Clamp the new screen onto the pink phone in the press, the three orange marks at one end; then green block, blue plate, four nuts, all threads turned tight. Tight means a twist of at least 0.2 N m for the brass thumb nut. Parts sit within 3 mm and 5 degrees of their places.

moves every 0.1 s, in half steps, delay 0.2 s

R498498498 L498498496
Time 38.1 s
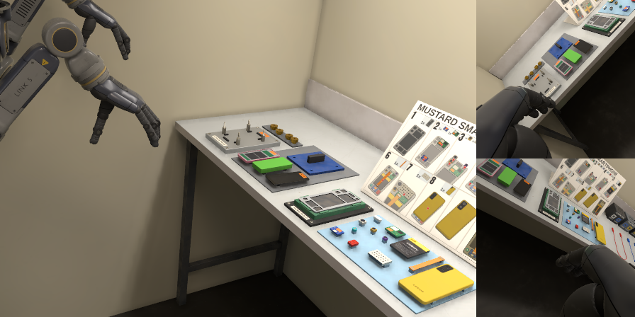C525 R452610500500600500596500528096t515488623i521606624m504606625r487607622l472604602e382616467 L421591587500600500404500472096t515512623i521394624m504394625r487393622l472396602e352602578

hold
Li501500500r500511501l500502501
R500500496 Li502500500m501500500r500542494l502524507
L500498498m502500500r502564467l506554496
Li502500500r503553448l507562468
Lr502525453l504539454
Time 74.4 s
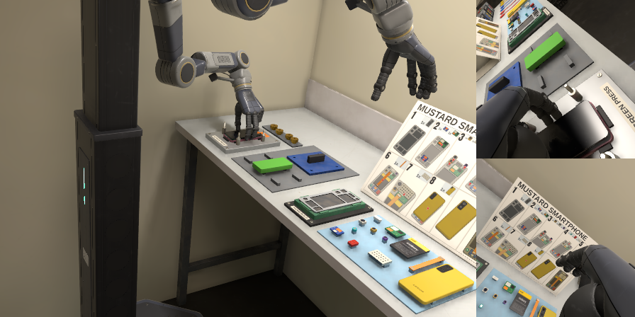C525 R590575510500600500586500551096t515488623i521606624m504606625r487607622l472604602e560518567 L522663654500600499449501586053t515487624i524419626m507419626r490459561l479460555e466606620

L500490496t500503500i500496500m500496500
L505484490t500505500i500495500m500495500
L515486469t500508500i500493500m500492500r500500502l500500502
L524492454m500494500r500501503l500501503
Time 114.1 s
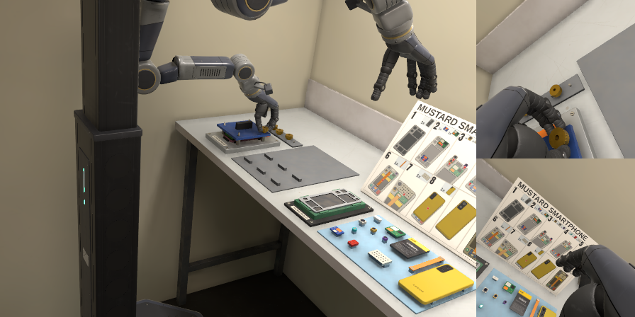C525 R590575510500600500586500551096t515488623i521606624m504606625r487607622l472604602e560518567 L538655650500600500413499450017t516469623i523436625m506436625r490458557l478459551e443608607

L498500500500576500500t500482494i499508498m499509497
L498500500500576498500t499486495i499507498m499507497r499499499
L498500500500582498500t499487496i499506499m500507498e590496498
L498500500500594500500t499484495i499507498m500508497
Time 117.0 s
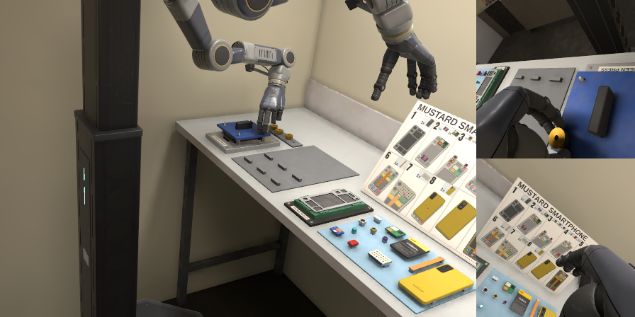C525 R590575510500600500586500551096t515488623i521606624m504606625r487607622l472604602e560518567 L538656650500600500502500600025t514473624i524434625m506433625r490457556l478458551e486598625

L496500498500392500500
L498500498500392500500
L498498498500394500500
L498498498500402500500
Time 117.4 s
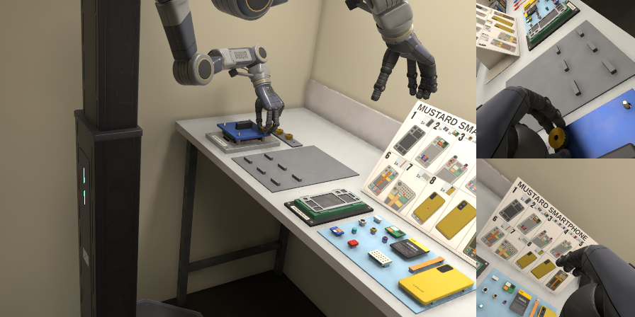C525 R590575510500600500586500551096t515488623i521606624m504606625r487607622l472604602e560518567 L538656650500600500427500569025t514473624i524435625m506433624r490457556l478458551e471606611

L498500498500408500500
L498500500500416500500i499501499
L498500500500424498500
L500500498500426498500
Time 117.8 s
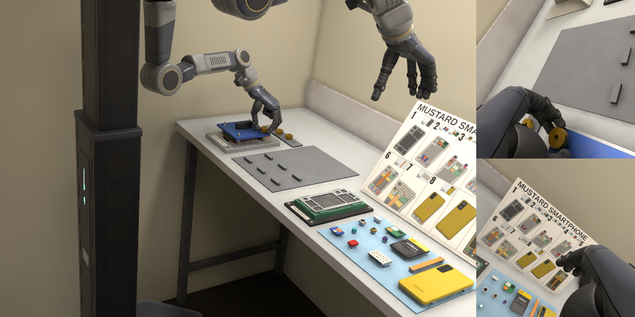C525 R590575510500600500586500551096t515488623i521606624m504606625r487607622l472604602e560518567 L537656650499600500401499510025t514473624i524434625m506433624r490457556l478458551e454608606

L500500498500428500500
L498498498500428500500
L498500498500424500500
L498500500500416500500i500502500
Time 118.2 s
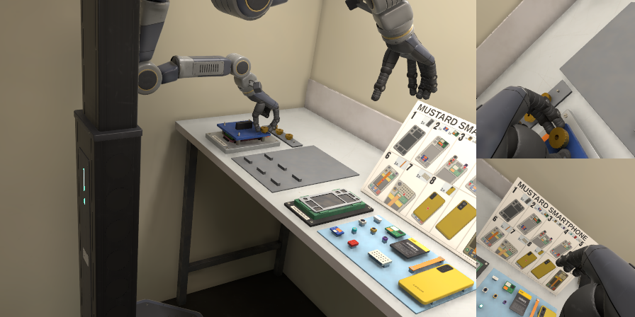C525 R590575510500600500586500551096t515488623i521606624m504606625r487607622l472604602e560518567 L538656650499600499414499449025t514473624i523434624m506433624r490457556l478458551e443608608

L498498502500408500500
L500498502502400500500
L500498502502394500500e598494473
L500498500500392500500
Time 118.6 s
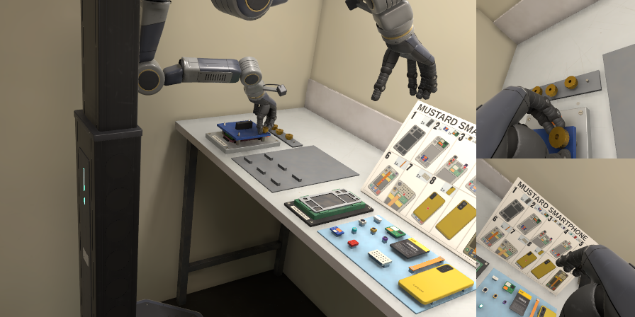C525 R590575510500600500586500551096t515488623i521606624m504606625r487607622l472604602e560518567 L538656649500600499454499411025t514473624i524434625m506433624r490457556l478458551e448608607

L500498498500390500500
L498498500500390500500i500499500
L498498500500392500500
L498498500500396500500
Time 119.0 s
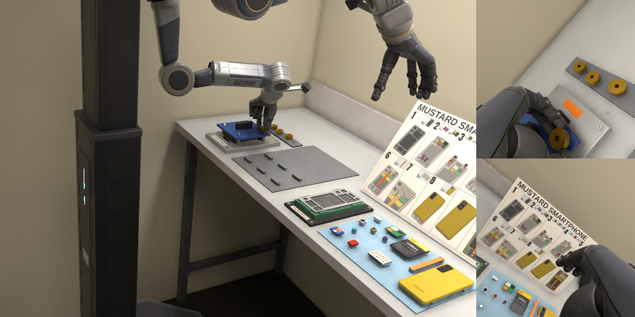C525 R590575510500600500586500551096t515488623i521606624m504606625r487607622l472604602e560518567 L538656650500600500544500410025t514474624i524435624m506433624r490457556l478458551e477603600

L496498502500406500500
L496498502500438500500
L496498500500474500500t500501500r500501502l500501501
Li500498501m500499501r500500504l500501503
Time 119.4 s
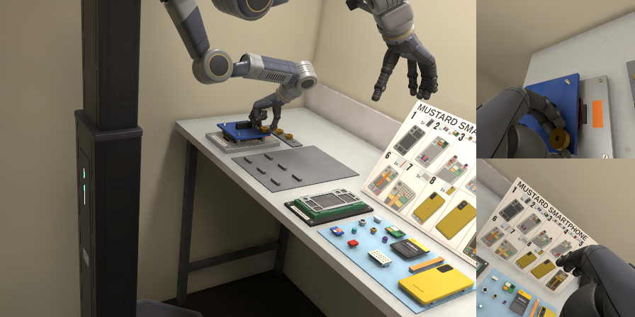C525 R590575510500600500586500551096t515488623i521606624m504606625r487607622l472604602e560518567 L538656650500600500590500457025t514474624i524434624m506433624r490457556l478458551e494595602

Lt501501500r500501504
Lt501499500i500499501r500502508l501502508
L498500500498502500500t501490500i500509500m500509500
L498502500498504500500t501496500i500502500m500502500l501501504
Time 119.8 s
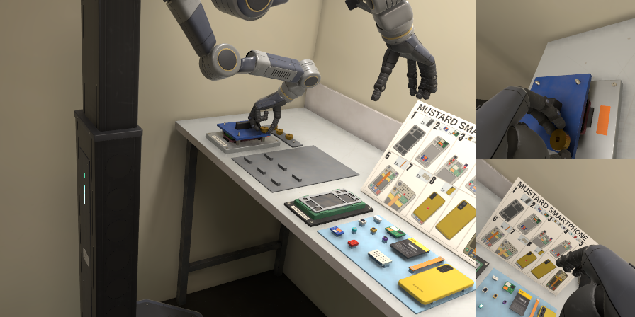C525 R590575510500600500586500551096t515488623i521606624m504606625r487607622l472604602e560518567 L538655650500600500595500468027t515474624i524433625m506432625r490458560l478459554e496593604

L498500500500506498500t501486496i499506498m500506498r500500499l500500499
L498500500500510498500t503475490i498510495m500509495r500500497l501500497
L496500500500516500500t503470487i498515495m500513494
L496498500500526500500i498514495r500500497l501499497
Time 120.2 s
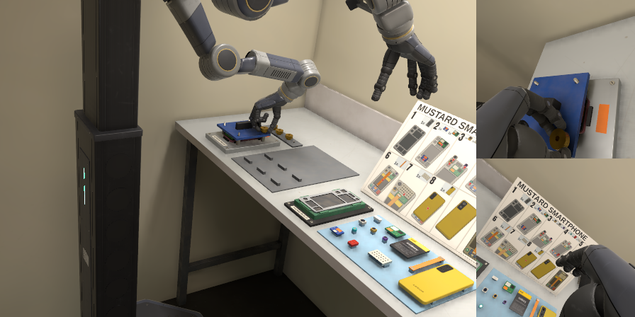C525 R590575510500600500586500551096t515488623i521606624m504606625r487607622l472604602e560518567 L538656650500600500594499466020t515471624i524436625m506436625r490459565l479461559e496593603

L496498500502544500500t503471488i498516495m499514494r500500497
L494498503502564500500l501499498
L494500503500584500500r500499497l500500498e421540487
L496500502500600500500t503470487l500500498
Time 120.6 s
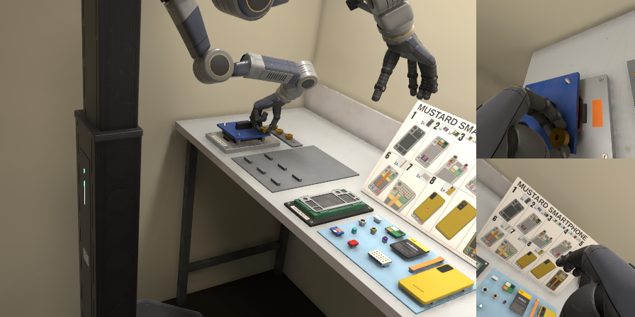C525 R590575510500600500586500551096t515488623i521606624m504606625r487607622l472604602e560518567 L538656649500600500584500446017t516468623i524436625m506437624r490459561l479460555e491597602

L496500500500608500500
L496500502500610500500r500499498l500499498
L496500502500610498500
L496500502500610498500
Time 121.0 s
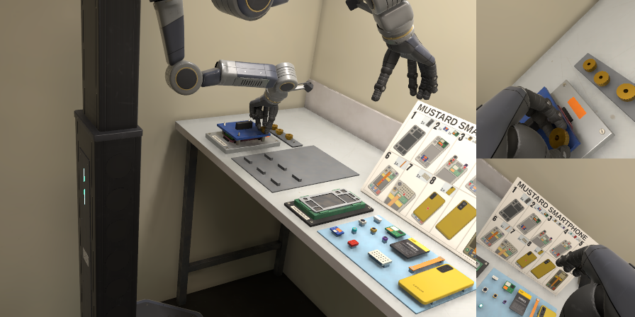C525 R590575510500600500586500551096t515488623i521606624m504606625r487607622l472604602e560518567 L538656649500600500517500402016t516468624i525437625m505438624r490459558l479460553e463607603

L498500502500602500500t502470487r499499499l500499499
L498500500500592500500
L498500500500584498500
L498500500500578498500
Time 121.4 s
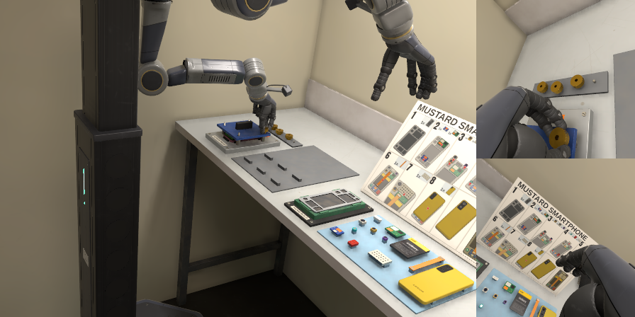C525 R590575510500600500586500551096t515488623i521606624m504606625r487607622l472604602e560518567 L538656650499600500449499414016t516468624i525437625m505438624r490458557l478459552e448608607

L498500500500574498500
L498500500500574500500
L498500500500574500500
L498500500500576500500
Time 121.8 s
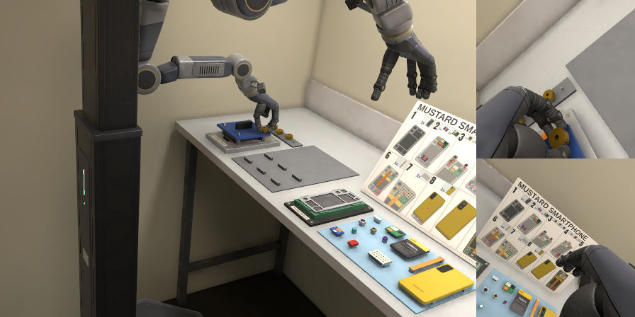C525 R590575510500600500586500551096t515488623i521606624m504606625r487607622l472604602e560518567 L538656650500600500406499465016t516468624i525437625m505437624r489457556l478458551e445608607

L498500500500580500500
L500500500500592498500e603490511
L500500498500602498500
L500500498500606498500t501471487i496515494m501512495
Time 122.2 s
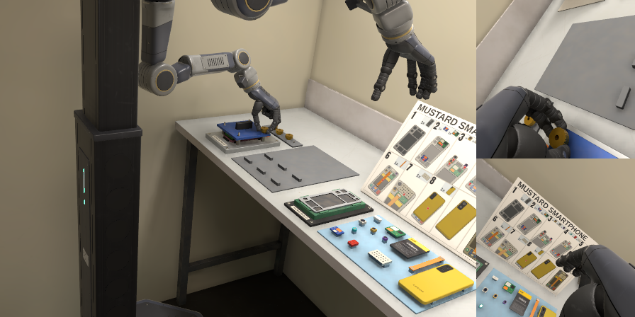C525 R590575510500600500586500551096t515488623i521606624m504606625r487607622l472604602e560518567 L538656650499600500403499524016t516468624i525437625m505437624r489457556l478458551e462608607

L500500498502610500500
L500498498502612500500
L500498498502610502500
L500500498502610502500
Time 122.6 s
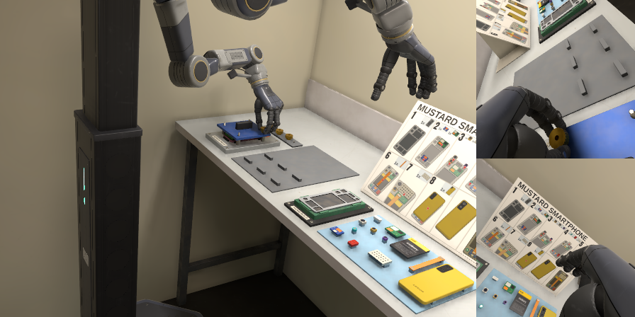C525 R590575511500600500586500551096t515488623i521606624m504606625r487607622l472604602e560518567 L538656650501600500450501587016t516469624i523437625m506438624r489457556l478458551e482601619

L500500498502610500500
L498500496502610500500t496470487i498517494m500510495
L496500496502608502500
L494500499500596502500t491471487m500508496
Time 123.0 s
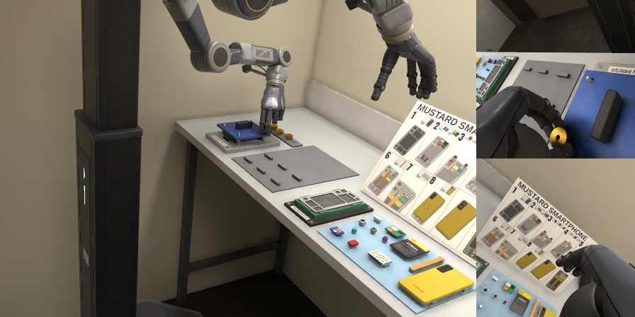C525 R590575510500600500586500551096t515488623i521606624m504606625r487607622l472604602e560518567 L539656650501600500521500598016t521468623i523436625m506439624r489457556l478458551e491594628

L496500498500578500500
L500498496500544498500t488473488i498515495m501512496
Li499511496m501514494
hold
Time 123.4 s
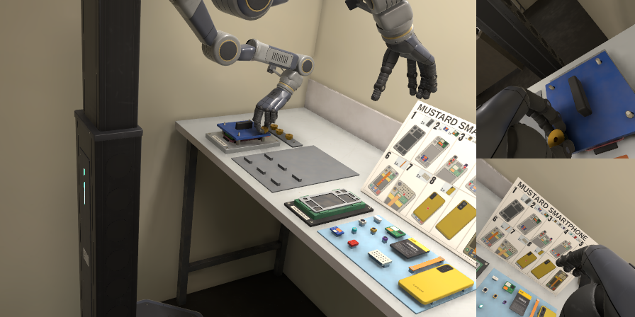C525 R590575511500600500586500551096t515488623i521606624m504606625r487607622l472604602e560518567 L537656651500600500582500557011t523465623i523441624m505437624r489457556l478458551e497589630

Lt488475488i499509496
Lt492482493i499506498m499510496
Lt497495498i499502499m499503499
Lt500501500i500499500m500499500
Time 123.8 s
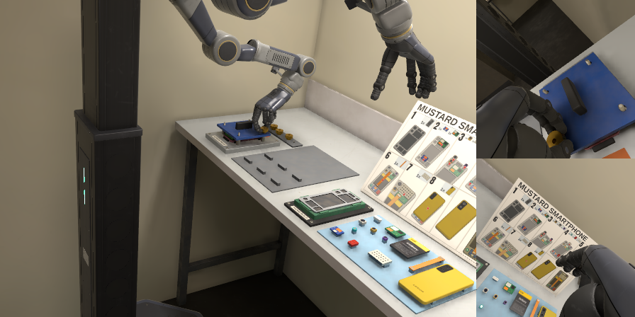C525 R590575511500600500586500551096t515488623i521606624m504606625r487607622l472604602e560518567 L537656651499600500583500555011t522465623i524442624m507436625r489457556l478458551e497589630

Lt499502500i500498500m500498500
Lt498503500i500497500m501496500
Lt497504500i499496500m500495500
Lt493512501i500487501m500490501r500502504l500500503
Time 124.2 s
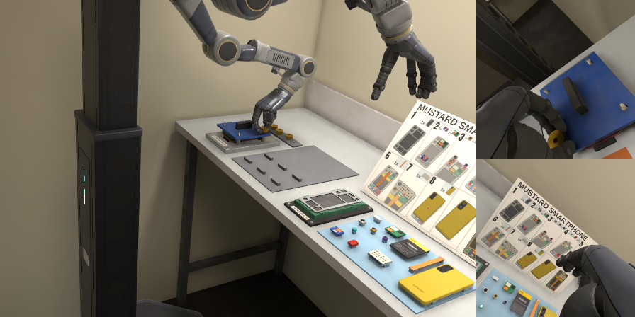C525 R590575510500600500586500551096t515488623i521606624m504606625r487607622l472604602e560518567 L538656650500600500583500555017t525468623i524439624m507435625r489457556l478458551e497589630

Lt492514501i500485501r500501504l500501503
Lt493511501m500495500r501503505l501502506
Lt497504500i500496500r500501506l501501503
L498496500500496500500t499499500i500501500l500500503
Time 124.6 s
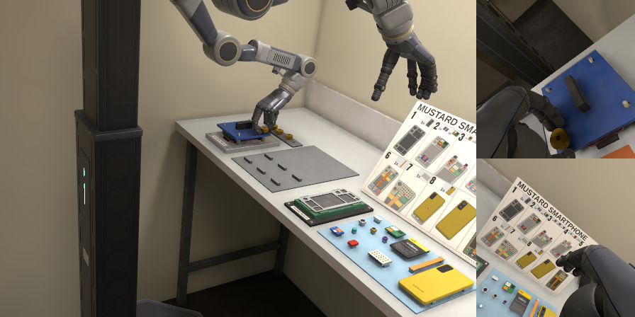C525 R590575510500600500586500551096t515488623i521606624m504606625r487607622l472604602e560518567 L538656649500600500583500555037t518478624i524428625m507426626r490459559l478459553e497589630

L498486500500478500500l500500502e504500496
L498476498500458500500r500500502e497504494
L496474498500452500500
L496474500500454500500l501500501
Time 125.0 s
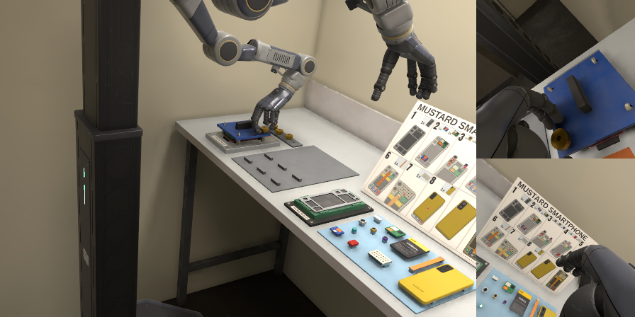C525 R590575510500600500586500551096t515488623i521606624m504606625r487607622l472604602e560518567 L539655650500600500579500561042t515482624i524424625m507425625r490460565l478460557e497589629

L496474500500454500500e481512510
L498474502502452500500l500501501e466514527
L504484518500436500500l500501501e469510531
L510494543498416500500
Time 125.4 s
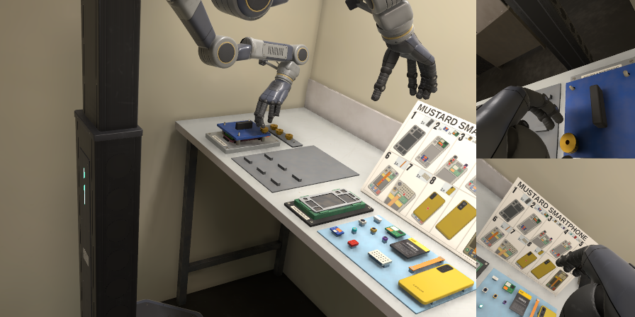C525 R590575510500600500586500551096t515488623i521606624m504606625r487607622l472604602e560518567 L538648650500600500548500588042t515482624i524424625m507425625r490460566l479460559e491593631

L518498571500404500500
L526498592500402500500
L529498600500402498500
L531498600502402498500
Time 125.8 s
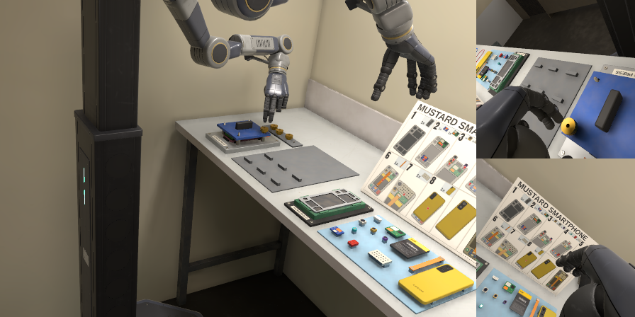C525 R590575510500600500586500551096t515488623i521606624m504606625r487607622l472604602e560518567 L542647661499600500485500599042t515482624i524424625m507425625r490460566l478461560e489592637

L526500586502402500500
L518500565502402500500
L509500535502400500500
L503500510502400500500
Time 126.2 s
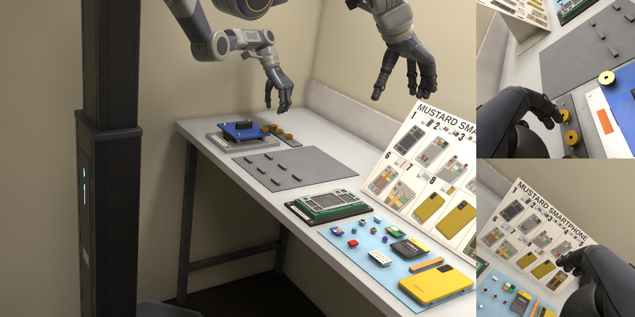C525 R590575510500600500586500551096t515488623i521606624m504606625r487607622l472604602e560518567 L549647682500600499421500561042t515482624i524424625m507425625r490460566l478461560e487593638

L500516498502402500500
L498536496502402502500
L498550498500402502500e470524432
L500556498502404500500e492510434
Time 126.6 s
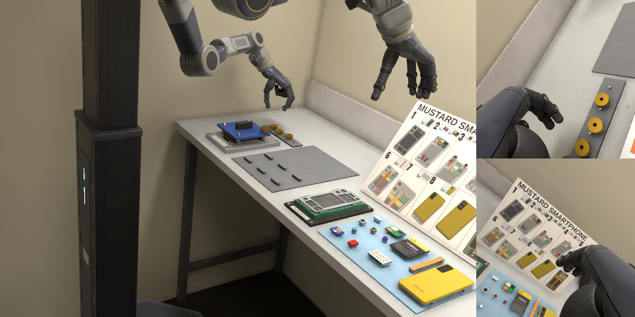C525 R590575510500600500586500551096t515488623i521606624m504606625r487607622l472604602e560518567 L550648685500600499400500499042t515482624i524424625m507425625r490460566l478461560e481600625

L500548498502420500500e504502449
L500532496502440500500
L500516496502464500500
hold
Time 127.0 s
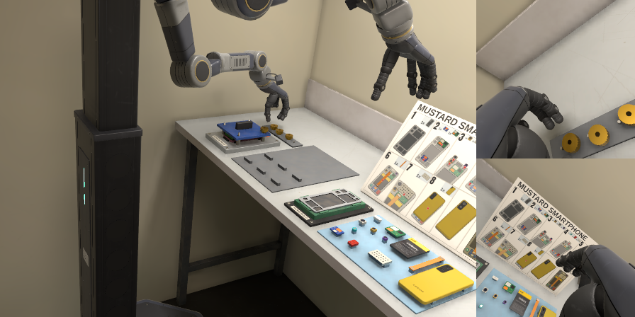C525 R590575510500600500586500551096t515488623i521606624m504606625r487607622l472604602e560518567 L549660685500600499428500431042t515482624i524424625m507425625r490460566l478461560e477604611

L498500498500498500500
hold
hold
hold
